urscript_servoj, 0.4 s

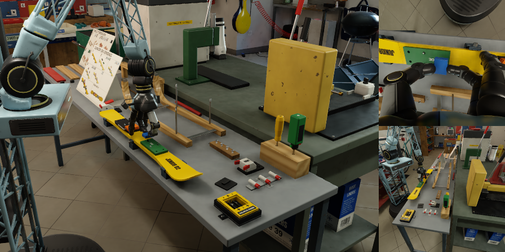R joints -12 28 3 138 -37 17 -65, 478 73 85, 4 -14 -99, -42 89 -15, 22, tips 0 -26 158, 30 95 177, 0 20 159, -30 95 176. Torso joints 555. Base. Camera 432 -1310 722, 14 91 -40, 99 -16 0
servoj([-0.2174, 0.4863, 0.0585, 2.4157, -0.6375, 0.2982, -1.1267])
rq_move(218)
set_thumb([0.000, -0.026, 0.158])
set_index([0.030, 0.095, 0.177])
set_middle([0.000, 0.020, 0.159])
set_ring([-0.030, 0.095, 0.176])
set_torso([0.555])
set_base([0.000, 0.000, 0.0000])

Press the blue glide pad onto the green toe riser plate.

servoj([-0.2310, 0.5247, 0.0422, 2.4086, -0.6451, 0.2765, -1.1086])
rq_move(242)
set_thumb([0.000, -0.012, 0.150])
set_index([0.030, 0.095, 0.176])
set_middle([0.000, -0.001, 0.147])
set_ring([-0.030, 0.094, 0.177])
set_base([0.000, 0.000, 0.0002])
